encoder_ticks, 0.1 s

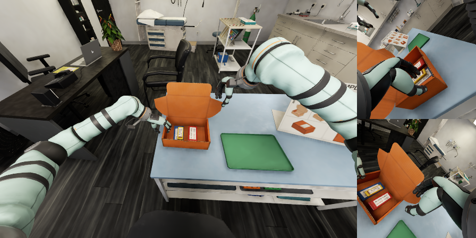R joints 74 56 -39 114 99 -106 89, 516 -122 294, -3 11 -99, 97 23 0, 34, tips 12 15 105, 18 62 106, 3 62 105. L joints 52 49 -42 94 116 -74 -26, 499 116 98, 0 -14 -99, -9 99 -14, 31, tips 13 -17 105, 18 -61 105, 4 -62 105. Torso joints 233. Base. Head 4 40. Camera 151 6 577, 67 6 -74, 8 -100 -1
2895,2680,1607,3342,3172,840,3057,34,12,15,105,18,62,106,3,62,105,2638,2605,1568,3112,3373,1208,1752,31,13,-17,105,18,-61,105,4,-62,105,233,0,0,2048,2099,2498

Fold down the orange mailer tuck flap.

2986,2611,1554,3250,3164,804,3128,32,13,18,104,18,59,105,3,61,105,2618,2581,1563,3083,3355,1217,1707,32,13,-18,104,18,-61,105,4,-63,105,233,0,0,2048,2098,2498
